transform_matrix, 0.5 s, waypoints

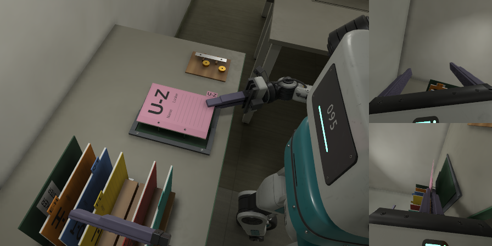R 335 -247 61, 92 40 -4, -1 -9 -100, 5. L 523 277 297, 99 -16 -4, -12 -89 44, 128. Base. Camera 379 325 735, 3 -59 -81, -99 -14 6
right matrix: 0.402 -0.008 0.916 0.335 -0.913 -0.086 0.400 -0.247 0.076 -0.996 -0.041 0.061; gripper: 0.005
left matrix: 0.108 -0.124 0.986 0.523 0.428 -0.890 -0.159 0.277 0.897 0.440 -0.043 0.297; gripper: 0.128
base: 0.000 0.000 0.000

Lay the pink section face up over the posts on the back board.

right matrix: 0.401 -0.005 0.916 0.335 -0.913 -0.088 0.399 -0.247 0.079 -0.996 -0.040 0.049; gripper: 0.000
left matrix: 0.106 -0.123 0.987 0.523 0.427 -0.890 -0.157 0.277 0.898 0.438 -0.042 0.297
